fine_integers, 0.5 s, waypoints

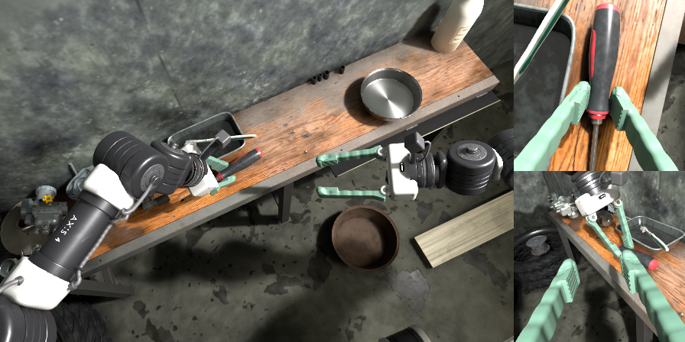R 600 -90 151, 45 86 -24, 88 -47 0, 48. L 747 82 20, 15 -39 -91, -99 -7 -13, 22. Camera 421 102 805, 35 -11 -93, -42 -91 -5
59960,-8972,15080,-17766,-10705,-13852,4772,74655,8158,1993,20942,-20034,5733,2196

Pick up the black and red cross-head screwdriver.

60128,-8178,14887,-17485,-11207,-14208,4772,74202,8161,3227,20716,-20141,5727,43
